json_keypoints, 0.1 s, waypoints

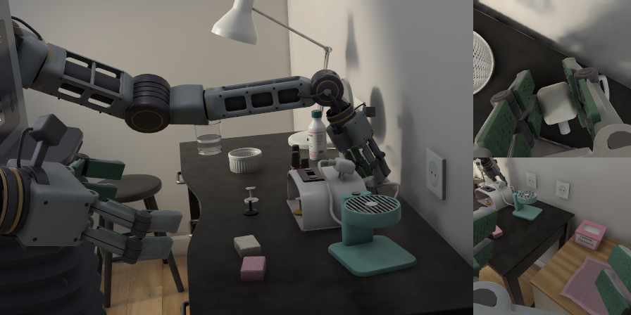R 359 -462 294, 77 55 -32, 49 -84 -24, 112. L 832 303 48, 43 -4 -90, 61 -72 32, 35. Camera 412 -1178 547, 7 96 -28, 99 -9 -7
{"right": {"points": [266.7, -527.8, 333.2, 326.6, -406.8, 310.3, 391.7, -517.0, 278.4]}, "left": {"points": [780.7, 308.4, 156.5, 848.6, 283.4, 56.9, 814.8, 323.1, 39.1]}}

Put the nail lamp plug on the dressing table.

{"right": {"points": [267.2, -528.0, 333.0, 327.0, -407.0, 310.1, 392.2, -517.2, 278.3]}, "left": {"points": [780.9, 309.3, 152.3, 837.9, 297.1, 46.9, 825.6, 311.4, 40.5]}}
